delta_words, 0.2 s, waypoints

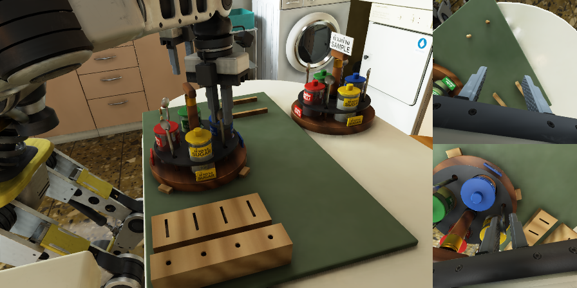R -10 257 506, 2 100 -7, 85 -6 -52, 17. L -116 246 826, 0 100 0, 53 0 85, 59. Base. Camera 400, -4 53 84, 100 8 0

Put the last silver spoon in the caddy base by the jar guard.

R up 30 tipaway 0 L right 0 tipaway 0 B500500500
